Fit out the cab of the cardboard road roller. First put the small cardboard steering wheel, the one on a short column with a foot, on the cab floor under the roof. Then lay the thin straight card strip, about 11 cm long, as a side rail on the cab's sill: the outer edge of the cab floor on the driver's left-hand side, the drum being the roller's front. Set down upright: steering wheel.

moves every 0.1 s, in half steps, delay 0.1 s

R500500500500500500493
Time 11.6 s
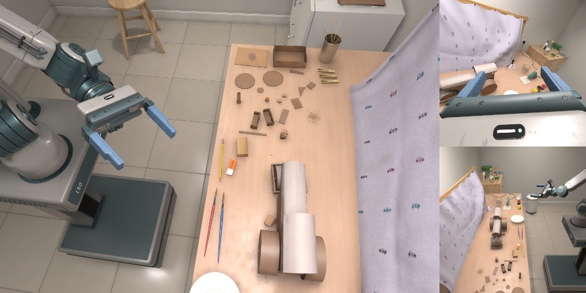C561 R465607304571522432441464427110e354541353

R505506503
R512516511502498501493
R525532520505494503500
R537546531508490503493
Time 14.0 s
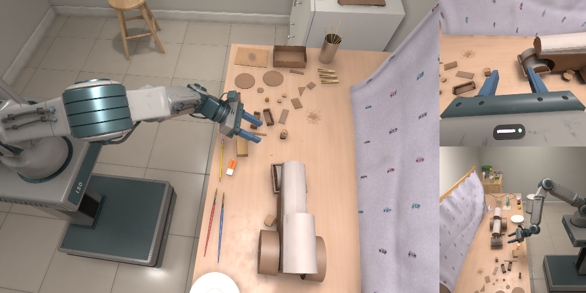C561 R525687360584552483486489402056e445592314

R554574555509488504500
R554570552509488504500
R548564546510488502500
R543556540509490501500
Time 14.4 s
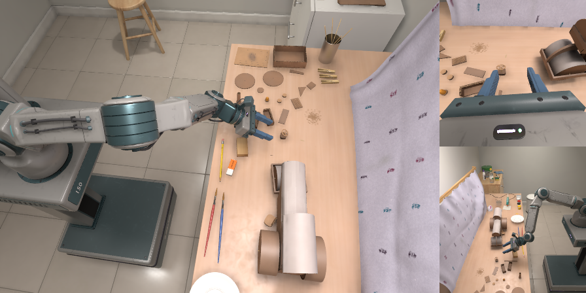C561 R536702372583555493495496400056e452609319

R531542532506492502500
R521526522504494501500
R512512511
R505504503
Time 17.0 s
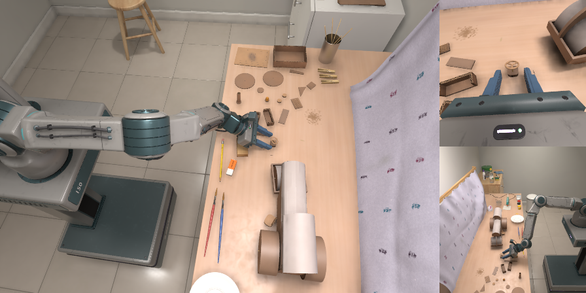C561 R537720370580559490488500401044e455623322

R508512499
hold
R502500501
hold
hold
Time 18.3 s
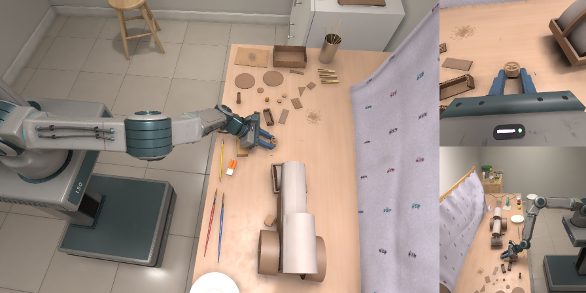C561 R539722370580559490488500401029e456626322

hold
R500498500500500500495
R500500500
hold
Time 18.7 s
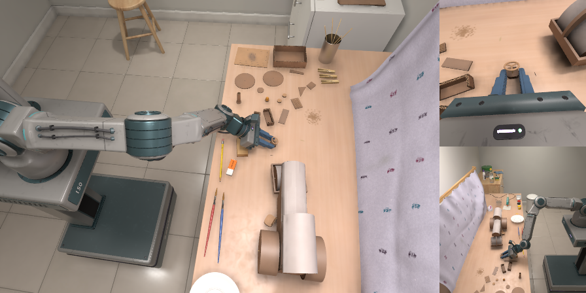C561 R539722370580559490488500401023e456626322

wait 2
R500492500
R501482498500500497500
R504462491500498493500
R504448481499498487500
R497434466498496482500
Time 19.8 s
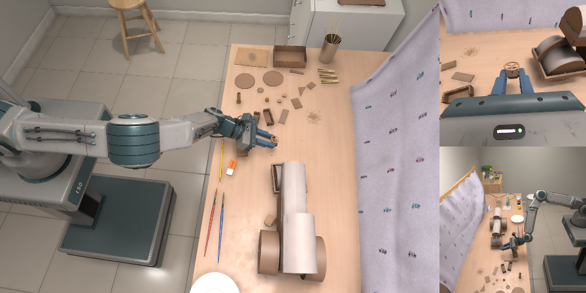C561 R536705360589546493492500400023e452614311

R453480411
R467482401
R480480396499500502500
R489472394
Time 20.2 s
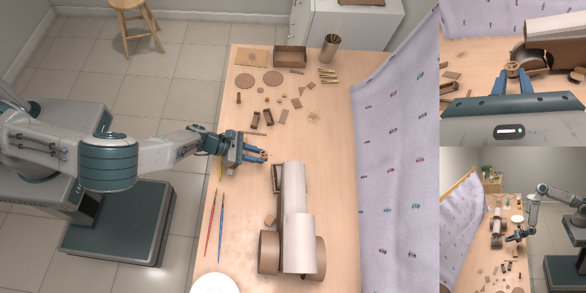C561 R526699342591542493492500400023e445607296

R492468397500500503500
R492464397
R492462397500502503500
R493464395500502503500e444458458
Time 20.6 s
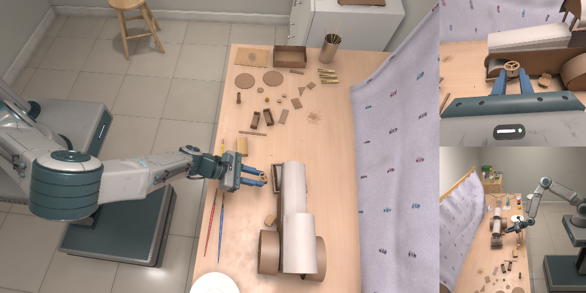C561 R524693320590543493492500400023e434599282

R495468396499502504500
R493476395499502504500
R492484397501504506500
R493494405501504506500
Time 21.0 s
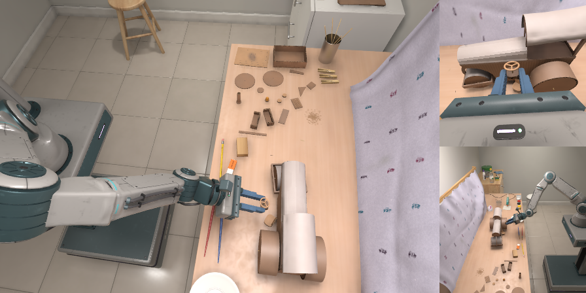C561 R523686298589545492491500400023e422592274

R495500421501502506500
R496504443
R496502463500502503500
R499502484
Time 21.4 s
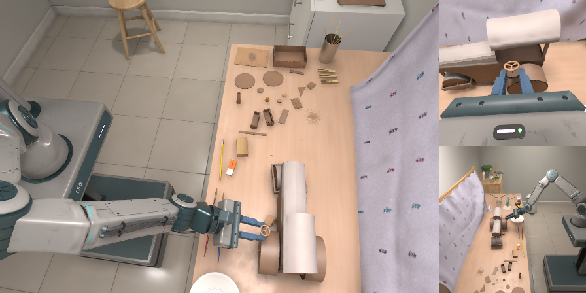C561 R522686281587549491489500401023e415591267

hold
hold
R500500500
R503500500
R511502498
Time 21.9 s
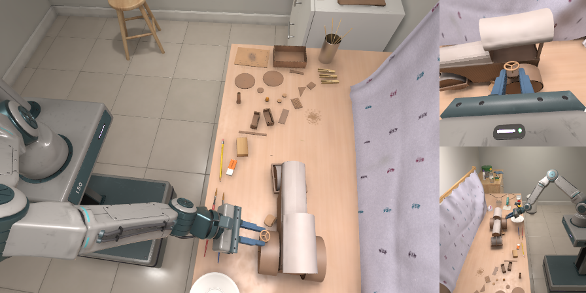C561 R521686279586549490488500401023e414591267

R522506496499498502500
R535508493
R543508491
R546506493
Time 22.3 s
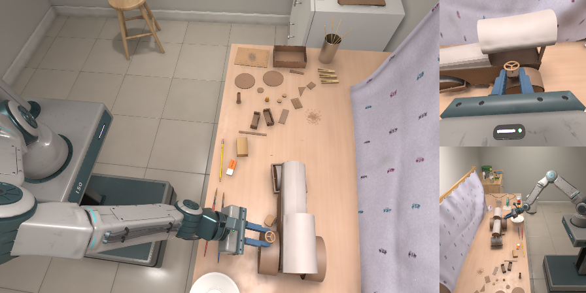C561 R526687278586550490489499401023e417593267

R547502496e529514518
R545500495500500500500e526512518
R541502494e524514514
R533504494
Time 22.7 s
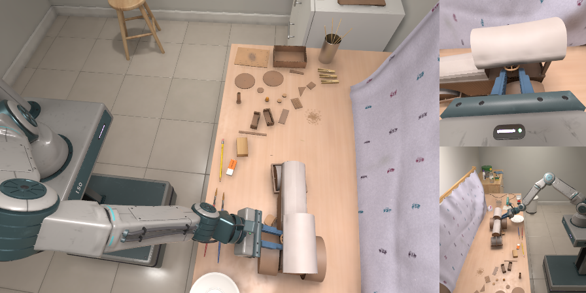C561 R536688277586550491489500401023e422597270

R527502497
R516504502
R507506500
hold
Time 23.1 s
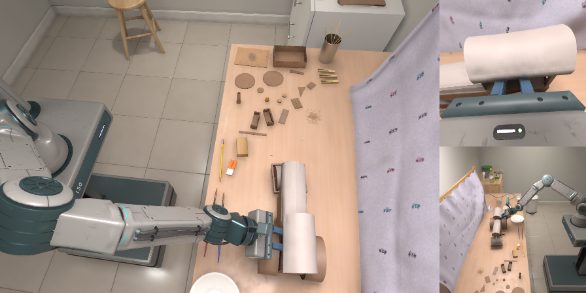C561 R541689277586550491489500401023e426600272

hold
hold
R500500500500500500511
hold
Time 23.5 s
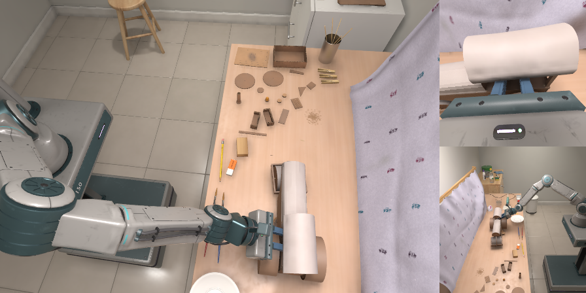C561 R542689277586550490489500401023e426600272

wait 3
R500500500
hold
hold
R492496501
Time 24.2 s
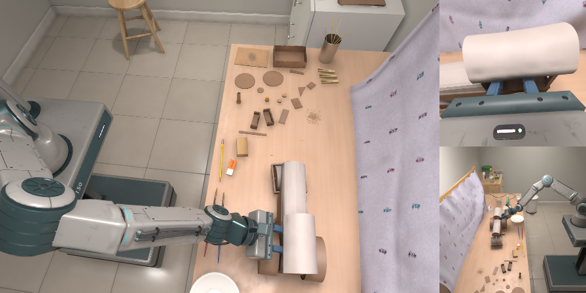C561 R542689277586550490489500401034e426600272

R482490502
R469480503
R458476507
R453476518500500503500
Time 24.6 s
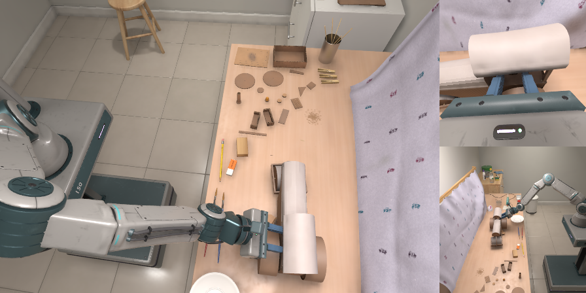C561 R537686277586550490489500401034e423597271

R454480531500500503497
R465488556501500506500
R476500576501500508500e519460550
R485510595500502510500e536466567
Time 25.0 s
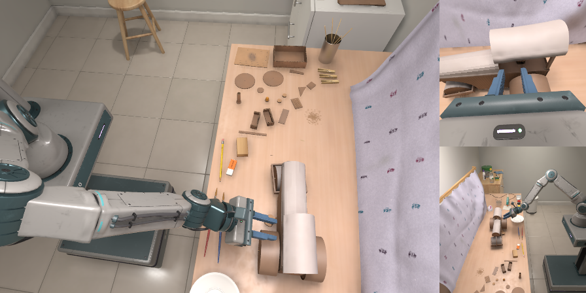C561 R528683286585552491489500401031e420589273

R491518604500502510500e543476572
R491524606502502511500e545484575
R493524607502502511497
R493526607502502511500
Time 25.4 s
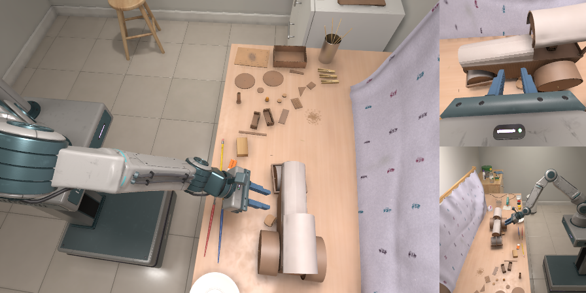C561 R526687307581558490488500401031e428584287

R493528607501502513500
R492530605501502513500
R492528605502502511500
R492530605502502511500
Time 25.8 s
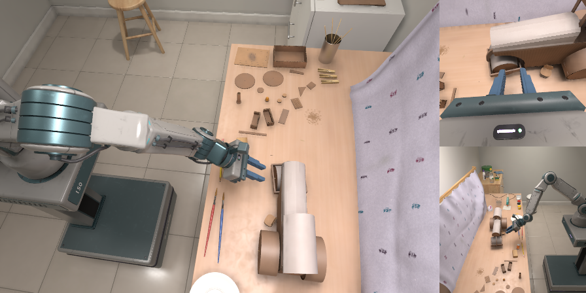C561 R525693330575565490487500401028e436583303

R492532605502502511500
R492534605502500511500
R492534605502500511500
R494536603502502511500
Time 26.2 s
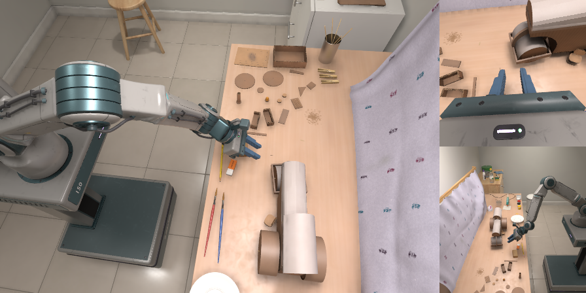C561 R523700351570571490486500401028e443587318

R492538602502502511500
R491542596502502511500
R492540587500502510500
R494538571501500508500
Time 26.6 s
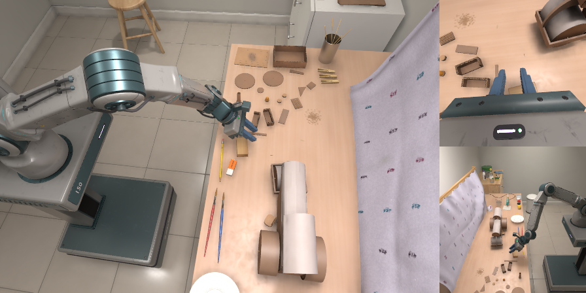C561 R521708372564576490484500401028e448593333

R496536554501500506500
R498528530
R498518516
R499508504
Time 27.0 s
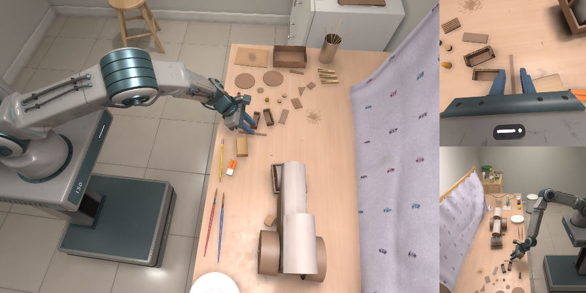C561 R521715382561579490484500401028e450601341

R500502500
hold
hold
R500502500502500501496
R500506500
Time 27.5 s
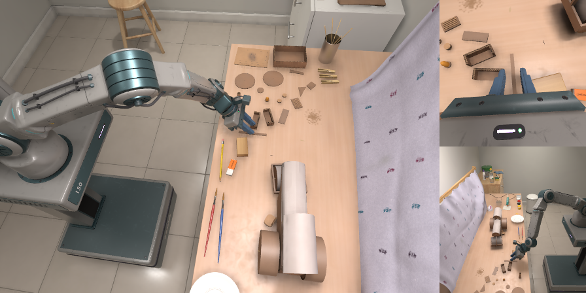C561 R521715383561579490484500401028e451602342

R501510498500500500496
R501512498
R500512500500498500497
R500512500
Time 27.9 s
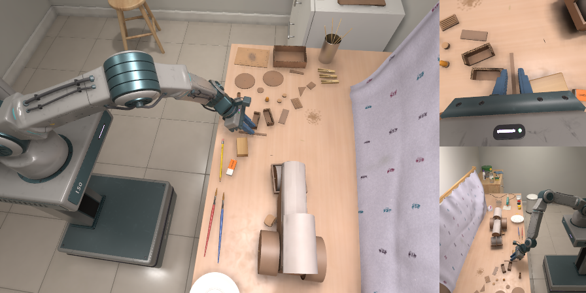C561 R521717382561579490484500401020e451603342

R501512498
R501512498
R500510500
R500510500
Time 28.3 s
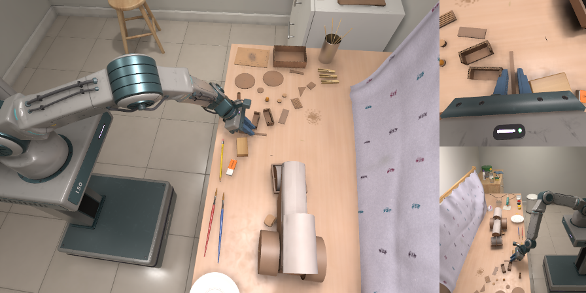C561 R521720382561579491485501401017e452605342

R500508500
R500508500
R500506500
R500508500
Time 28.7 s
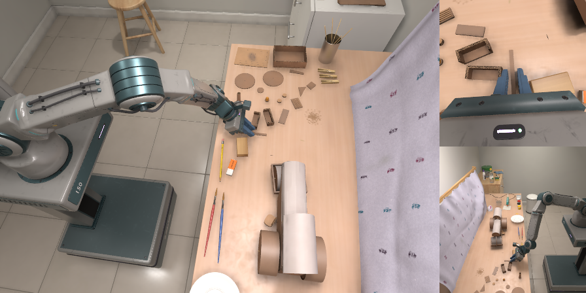C561 R521722382561579491485501401017e452607342

R500508500
R500508500
R500500500
hold
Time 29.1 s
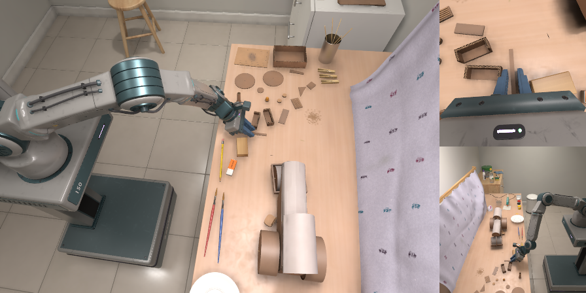C561 R521722382561579491485500401017e453608342

hold
hold
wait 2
R500500500500500500497
hold
